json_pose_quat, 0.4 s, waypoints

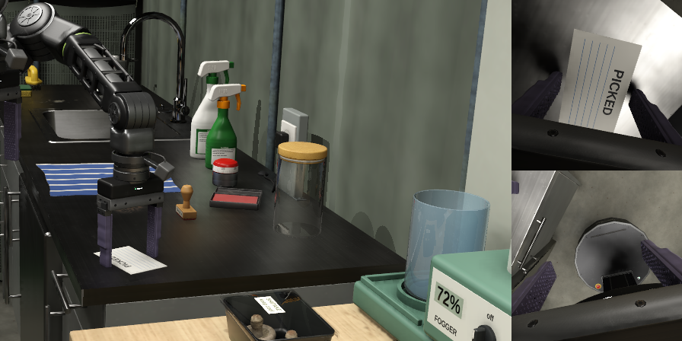R 389 43 204, 0 0 -100, 0 -100 0, 110. L 540 238 12, 0 0 -100, -42 -91 0, 87. Camera 1322 -1008 541, -39 89 -24, 91 41 6
{"right": {"position": [0.389, 0.043, 0.204], "rotation": [0.001, 1.000, 0.000, -0.001], "gripper": 0.110}, "left": {"position": [0.540, 0.238, 0.012], "rotation": [0.000, 0.976, -0.217, 0.000], "gripper": 0.087}}

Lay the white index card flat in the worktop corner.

{"left": {"position": [0.536, 0.261, 0.044], "rotation": [-0.002, 0.977, -0.214, 0.001], "gripper": 0.050}}
